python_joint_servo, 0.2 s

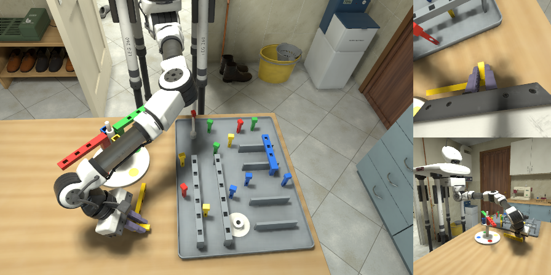R joints -12 93 106 64 108 101 49, 874 -77 29, 11 58 -81, 99 -17 1, 13. Torso joints 658. Base. Camera 1158 36 761, -62 11 -78, 10 99 5
arm.servo_j([-0.212, 1.617, 1.847, 1.119, 1.885, 1.761, 0.848])
arm.gripper.move(0.013)
torso.move(0.658)
base.move(0.000, 0.000, 0.000)

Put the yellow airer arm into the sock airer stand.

arm.servo_j([-0.266, 1.636, 1.808, 1.181, 1.866, 1.726, 0.865])
arm.gripper.move(0.000)
